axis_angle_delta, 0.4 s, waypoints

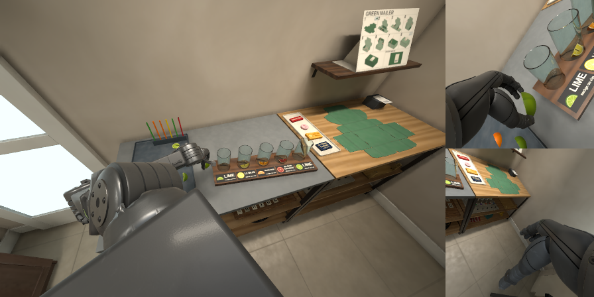R 387 -390 1310, 0 0 -100, 100 0 0, 81, tips 13 -10 103, 18 89 104, 3 90 105, -11 90 102, -24 88 86. L 312 442 1006, 0 1 -100, -76 -65 -1, 43, tips 13 -10 105, 20 -68 106, 6 -63 105, -8 -34 51, -18 -33 47. Base. Head 50 48. Camera 101 60 1586, 43 51 -74, 76 -64 0

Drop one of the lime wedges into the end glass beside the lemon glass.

right position: 0.0 0.0 0.0
left position: 9.8 -0.5 4.2; rotation: -0.01 0.02 -1.00 22.1; gripper: 2.8; thumb: 0.1 -0.5 0.0; index: -0.1 0.5 0.0; middle: 0.0 0.0 0.0; ring: 0.0 0.0 0.1; little: 0.0 0.0 0.1
base: 0.0 0.0 0.0
